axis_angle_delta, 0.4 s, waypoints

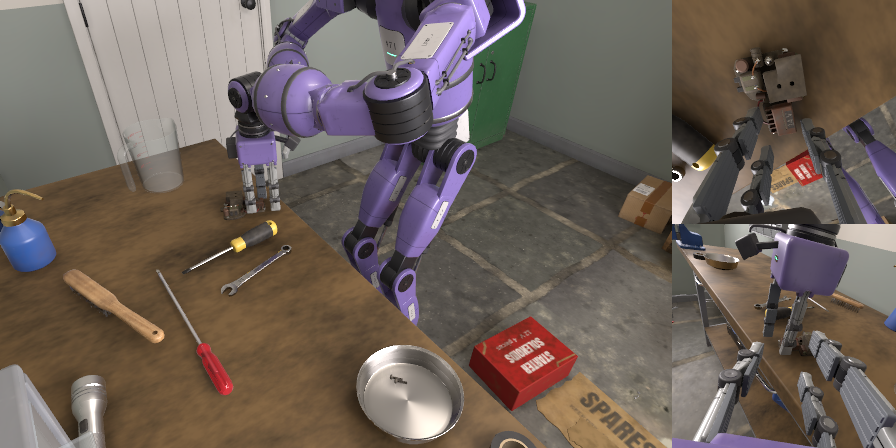R 396 -39 88, 62 71 -34, 75 -66 1, 50. L 479 52 29, -1 0 -100, -41 -91 1, 43. Camera 844 865 612, -46 -65 -60, -82 57 0

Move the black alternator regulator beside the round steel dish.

right position: 0.0 0.0 0.0; rotation: 0.56 -0.73 0.40 0.1
left position: 0.0 0.0 -0.1; rotation: 0.96 0.23 0.16 0.2; gripper: 0.3
